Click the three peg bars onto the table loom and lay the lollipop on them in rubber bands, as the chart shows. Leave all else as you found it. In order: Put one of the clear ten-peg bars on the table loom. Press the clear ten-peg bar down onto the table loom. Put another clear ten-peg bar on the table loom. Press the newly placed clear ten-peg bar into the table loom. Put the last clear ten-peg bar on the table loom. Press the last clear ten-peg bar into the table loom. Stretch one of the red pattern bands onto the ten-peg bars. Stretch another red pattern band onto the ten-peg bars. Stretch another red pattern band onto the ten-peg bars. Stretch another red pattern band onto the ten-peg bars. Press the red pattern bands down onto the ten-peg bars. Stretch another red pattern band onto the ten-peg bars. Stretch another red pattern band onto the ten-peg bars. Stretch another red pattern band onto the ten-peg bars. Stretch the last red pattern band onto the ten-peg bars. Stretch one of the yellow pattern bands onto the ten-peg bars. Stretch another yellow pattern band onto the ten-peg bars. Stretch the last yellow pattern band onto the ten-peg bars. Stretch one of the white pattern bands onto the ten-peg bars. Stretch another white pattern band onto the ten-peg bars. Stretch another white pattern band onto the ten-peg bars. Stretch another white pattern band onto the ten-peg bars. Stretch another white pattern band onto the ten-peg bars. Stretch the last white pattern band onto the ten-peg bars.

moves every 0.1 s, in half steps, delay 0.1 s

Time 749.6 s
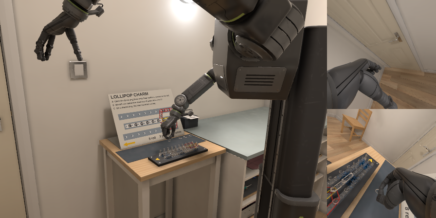C514 R508603519504600495417500444000t514535591i516543592m506537553r491536547l481535543e579510542 L429503412500600500600500492080t513510603i518411604m503411605r489410602l476412586e487451342

R519482430504498504500e446438527
R521490426e484486506
R519494428502498504500e542536481
R517498432504500504500e577570463
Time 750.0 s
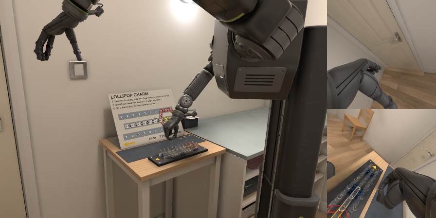C514 R511601509502600497418500443000t514535591i516543592m506537553r491536547l481535543e573502546 L428503412500600500600500492080t513510603i518411604m503411605r489410602l476412586e487451342

R515500444e569572457
R513508456504500504500e551558463
R509516468
R506524482
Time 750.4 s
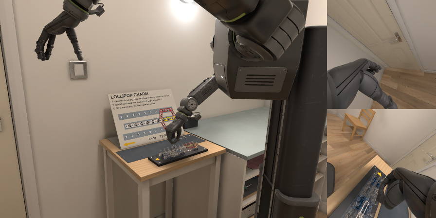C514 R513602501501600499418500443000t514535591i516543592m506537553r491536547l481535543e585513540 L429502412500600500600500492080t513510603i518411604m503411605r489410602l476412586e487451342

R504524494
R508516502
R510508504
R512504504
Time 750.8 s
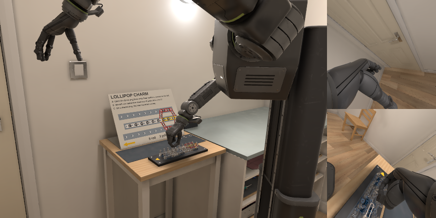C514 R513605499500600500418500443000t514535591i516543592m506537553r491536547l481535543e586517538 L429503412500600500600500492080t513510603i518411604m503411605r489410602l476412586e487451342

R510502502
R512502500
R512504498
R512504496
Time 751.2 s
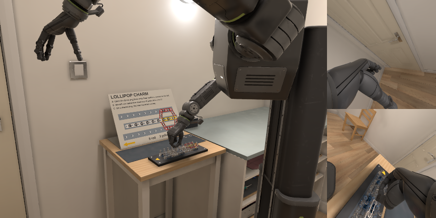C514 R515606500500600500418500443000t514535591i516543592m506537553r491536547l481535543e586516538 L429503412500600500600500492080t513510603i518411604m503411605r489410602l476412586e487451342

R508504500
R500502508
R496500514
R496498512
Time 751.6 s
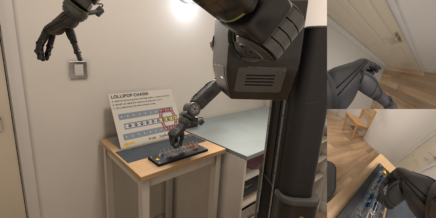C514 R516607500500600500418500443000t514535591i516543592m506537553r491536547l481535543e586516538 L429503412500600500600500492080t513510603i518411604m503411605r489410602l476412586e487451342

R502498508
R510498504
R516498504
R520498504
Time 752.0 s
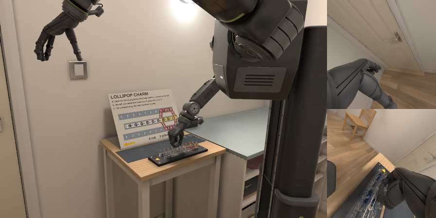C514 R516607502500600500418500443000t514535591i516543592m506537553r491536547l481535543e584514539 L429503412500600500600500492080t513510603i518411604m503411605r489410602l476412586e487451342

R522500508
R522500510
R524500510
R526500508
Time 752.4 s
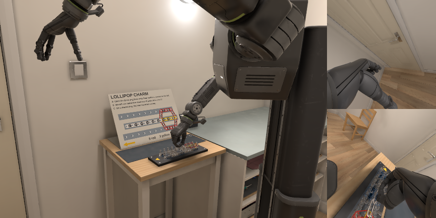C514 R519607503500600499418500443000t514536591i516543592m506537553r491536547l481535543e585511540 L429503412500600500600500492080t513510603i518411604m503411605r489410602l476412586e487451342

R524500506
R520502504
R514502504
R506502506
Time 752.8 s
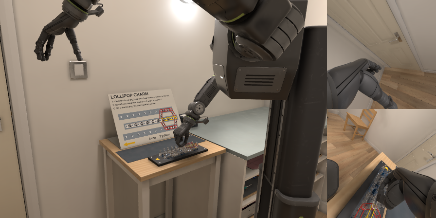C514 R523607505500600499418500443000t514536591i516543592m506537553r491536547l481535543e585508541 L429503412500600500600500492080t513510603i518411604m503411605r489410602l476412586e487451342

R500500508
R496500512
R492500512500504500500
R492498512502510500500
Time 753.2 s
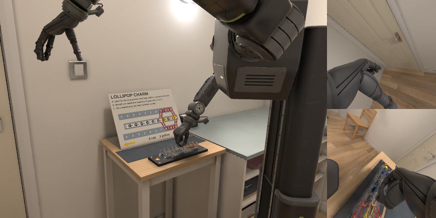C514 R523608506500600500418500443000t514536591i516544592m506537553r491536547l481535543e583507542 L429503412500600500600500492080t513510603i518411604m503411605r489410602l476412586e487451342

R492496512502520500500
R494494510500528500500
R498494506500534500500
R500498500500536502500
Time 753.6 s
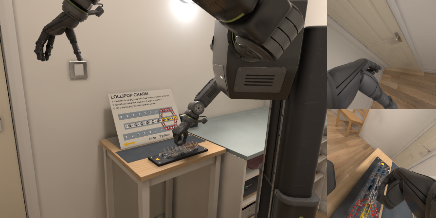C514 R521607508500600500412500452000t514536591i516543592m506537553r491536547l481535543e589510539 L429503412500600500600500492080t513510603i518411604m503411605r489410602l476412586e487451342

R502500496502534500500
R502502494502532500500t502507496
R502502492500524500500
R502504494
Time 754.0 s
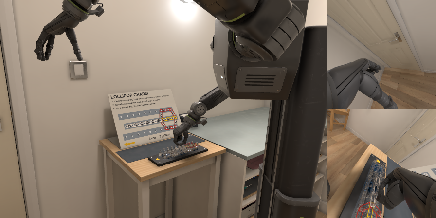C514 R521607508501600500405501470000t514536591i516543592m506537553r491536547l481535543e602520527 L429503412500600500600500492080t513510603i518411604m503411605r489410602l476412586e487451342

R502504496500506502500
hold
hold
R502500498
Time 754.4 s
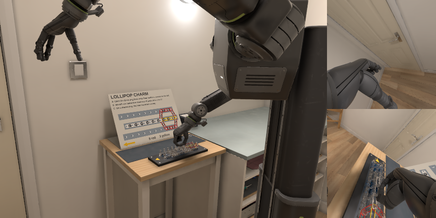C514 R521608507500600500403500474000t514536591i516543592m506537553r491536547l481535543e605524522 L429503412500600500600500492080t513510603i518411604m503411605r489410602l476412586e487451342

hold
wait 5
R502498500500496500500
R502496502500492500500
R502494506500482500500i501493496
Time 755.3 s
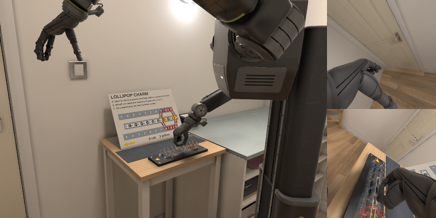C514 R521608507500600500404500473000t514536591i516543592m506537553r491536547l481535543e605523522 L429503412500600500600500492080t513510603i518411604m503411605r489410602l476412586e487451342

R500492510500476500500t501506497i501494497m500500501
R500494508500478500500i501494496r500500501
Ri502493496
Rt502507496
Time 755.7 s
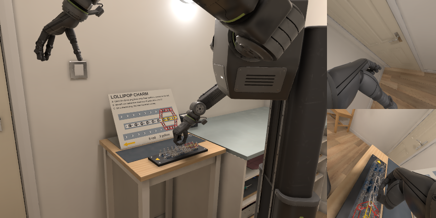C514 R521607508500600500407500462000t514536591i516544592m506537554r491536547l481535543e599517531 L429503412500600500600500492080t513510603i518411604m503411605r489410602l476412586e487451342

Ri501492495m500500499r500500499
Ri498495496
hold
Ri499494496
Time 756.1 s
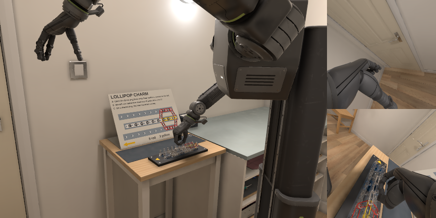C514 R521607508500600500408500461000t512537591i518542592m506537553r491536547l481535543e597516532 L429503412500600500600500492080t513510603i518411604m503411605r489410602l476412586e487451342

Rt503501499i499499499m500500502r500500501l501500501
Rt503502499i499498499m500500504r500499503l501499503
Rt503503498i499497498m500499505r500499504
Rt503503499i500498499l501499503
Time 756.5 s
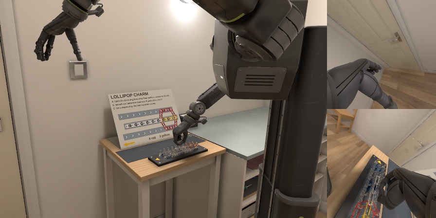C514 R521607508500600500408500461000t512536591i517543592m506537554r491536548l482535544e597516532 L429503412500600500600500492080t513510603i518411604m503411605r489410602l476412586e487451342

Rm500500503r500499502
Rt503503498r500499502
hold
Rt502502498i500498498
Rt502503498
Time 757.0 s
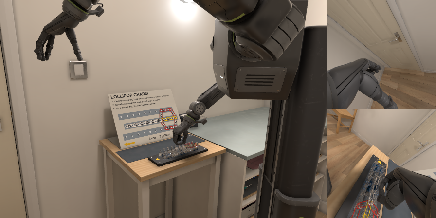C514 R521607508500600500408500461000t512536591i517543592m506537559r491534552l482534547e597516532 L429503412500600500600500492080t513510603i518411604m503411605r489410602l476412586e487451342

hold
R502494498t502502499i500499499
R502486498t502498499i500503499m500500501l500500501
R502478494500502500500t502492500i500508500m499500503r500500502
R500474488500506500500t502490501i499510501
R500474480500512500500t501492500i499508501l500500501
